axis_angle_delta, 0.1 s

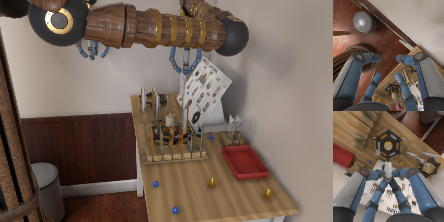R 690 19 308, 0 1 -100, 64 77 1, 18, tips 0 -25 178, 26 0 178, 1 12 179, -12 -1 177. L 466 491 299, 1 0 -100, 57 82 0, 66, tips 0 43 179, 42 0 179, 0 -42 179, -42 0 179. Camera -122 -893 694, 55 71 -44, 80 -60 3

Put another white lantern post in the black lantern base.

right position: 0.0 -0.1 -0.4; rotation: 0.98 0.21 0.06 0.1; gripper: 0.3; thumb: 0.0 1.8 -1.0; index: -2.6 -0.6 -1.4; middle: -0.1 -2.5 -1.6; ring: 2.2 0.5 -1.4
left gripper: 6.6; thumb: 0.0 0.0 0.0; index: 0.0 0.0 0.0; middle: 0.0 0.0 0.0; ring: 0.0 0.0 0.0
